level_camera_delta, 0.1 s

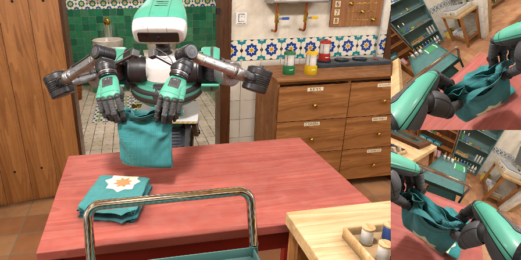R -233 398 1144, 26 97 0, 2 -1 -100, 4, tips 14 40 123, 20 59 125, 3 58 125, -12 52 122, -28 54 109. L -113 399 1134, -26 97 4, 15 0 99, 3, tips 17 -38 124, 25 -56 126, 3 -56 125, -13 -51 122, -27 -52 109. Base. Camera 644, -1 36 93, 100 1 0

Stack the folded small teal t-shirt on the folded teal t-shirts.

R501500500500500500496t504526487i500483493m501491496 L501500500500500500497t502469485i495517493m501508496r500501500 B521482496
